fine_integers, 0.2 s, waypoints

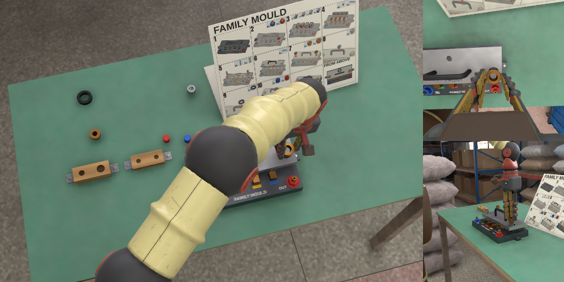R 259 -640 112, 1 1 -100, -34 -94 -1, 35. Base. Camera -99 -149 1433, 33 -23 -91, -56 -83 1
25946,-64001,11200,-30854,5347,-209,3495,0,0,0

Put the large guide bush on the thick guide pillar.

25968,-64022,8871,-30867,5345,-222,2539,46,-60,-1
